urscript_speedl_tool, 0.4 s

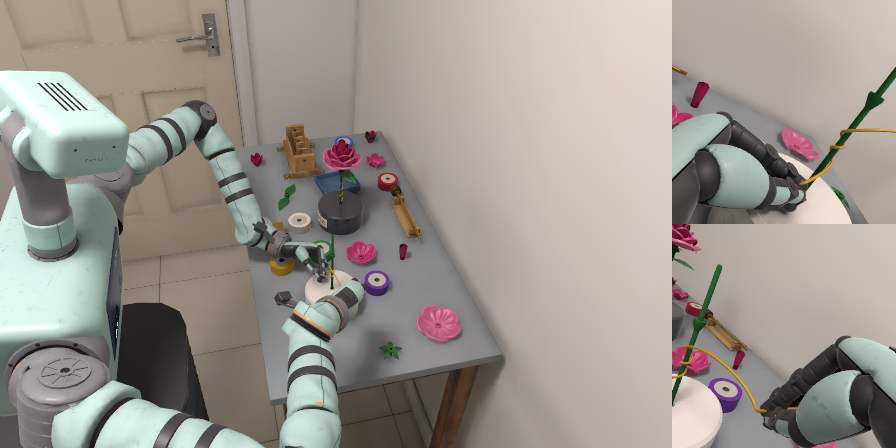R 31 806 682, 0 86 51, 74 -35 58, 0, tips 12 38 103, 18 41 105, 3 39 105. L -25 877 811, 39 19 -90, -92 0 -40, 0, tips 12 -39 105, 18 -43 106, 4 -37 105. Base. Camera 1754, 1 67 75, 100 -1 0

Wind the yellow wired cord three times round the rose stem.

speedl(in_tool([-0.027, 0.140, 0.043, 0.36, -0.29, 0.15]), a=5) # right
rq_move(255) # right
set_thumb([0.000, 0.000, 0.000]) # right
set_index([0.000, 0.000, 0.000]) # right
set_middle([0.000, 0.000, 0.000]) # right
speedl(in_tool([-0.001, -0.001, -0.001, 0.00, 0.00, 0.00]), a=5) # left
rq_move(255) # left
set_thumb([0.000, 0.000, 0.000]) # left
set_index([0.000, 0.000, 0.000]) # left
set_middle([0.000, 0.000, 0.000]) # left
set_base([0.000, 0.000, 0.000])
